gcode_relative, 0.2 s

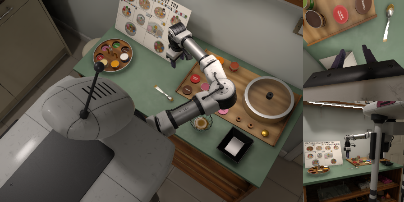R 715 118 98, -1 0 -100, -99 13 1, 53. Base. Camera 45 -337 1312, 31 32 -89, 58 -81 -9

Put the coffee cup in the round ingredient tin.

G91 G1 X25.5 Y-38.6 Z0.0 A-0.3 B-0.2 C0.7 S52.5
